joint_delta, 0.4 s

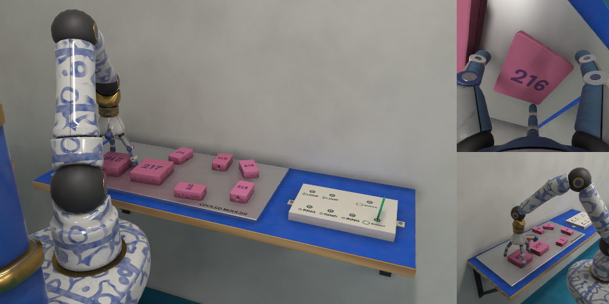R joints -32 25 -4 104 6 50 -70, 450 229 33, -2 5 -100, -9 100 5, 142, tips 0 -81 146, 70 40 147, -70 40 147. Torso joints 424. Base. Camera -530 -577 584, 85 35 -40, 38 -92 0

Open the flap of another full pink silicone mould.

R500479500485496535505500t500501500i500500500m500500500 B500500500
